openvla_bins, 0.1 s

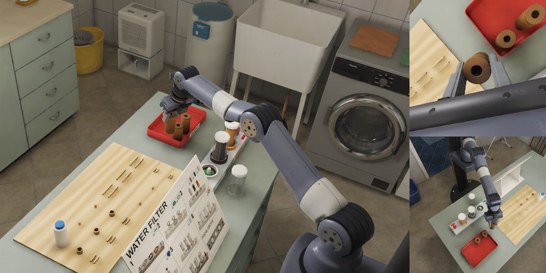R -126 -71 1677, -31 55 78, 76 -35 54, 37. Base. Camera 1198, 10 -76 -64

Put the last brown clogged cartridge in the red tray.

128 128 127 128 128 128 0 128 125 128
